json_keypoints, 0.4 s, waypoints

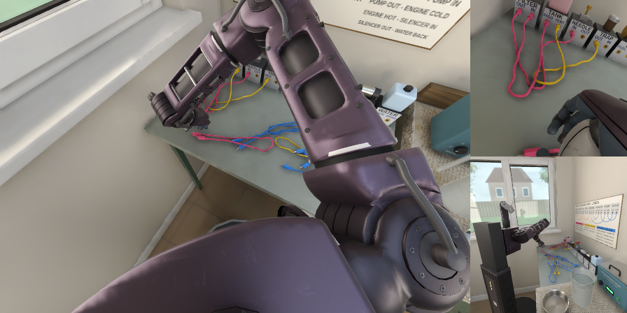R 500 -10 53, 17 26 -95, 46 -87 -16, 10, tips 15 24 91, 15 55 92, 5 37 62, -8 34 56, -18 33 51. Base. Head -19 62. Camera 112 -23 517, 44 -15 -88, -33 -94 0
{"arm": {"points": [479.2, -41.3, 167.2, 493.1, 3.4, 55.7, 506.7, -22.7, 50.9], "thumb": [14.8, 23.6, 90.6], "index": [14.6, 55.2, 91.8], "middle": [5.5, 36.9, 62.5], "ring": [-8.2, 33.7, 55.6], "little": [-18.2, 32.5, 50.5]}, "base": [0.0, 0.0, 0.000], "head": [-0.339, 1.084]}

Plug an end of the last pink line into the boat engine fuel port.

{"arm": {"points": [465.7, -45.2, 157.2, 473.0, -16.8, 39.9, 494.1, -37.8, 39.9], "thumb": [14.8, 23.4, 90.7], "index": [14.6, 55.0, 91.7], "middle": [5.5, 37.0, 62.4], "ring": [-8.1, 33.8, 55.9], "little": [-18.0, 32.6, 50.6]}, "base": [0.2, -0.1, 0.000], "head": [-0.337, 1.083]}
